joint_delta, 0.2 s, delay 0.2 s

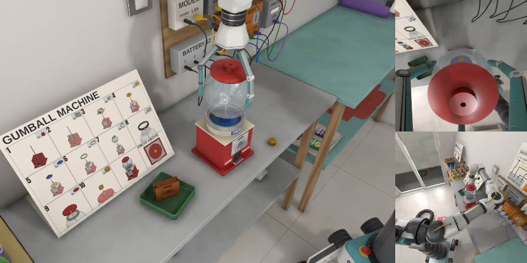R joints 103 59 -94 79 -86 96 32, 575 -370 254, 0 0 -100, -98 21 0, 142, tips 0 -75 200, 68 41 200, -67 40 200. Torso joints 377. Base. Camera 913 324 802, -25 -69 -68, -94 33 0

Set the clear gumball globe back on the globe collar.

R489500499500497489499485t500520502i468483503m531485502 B500500500
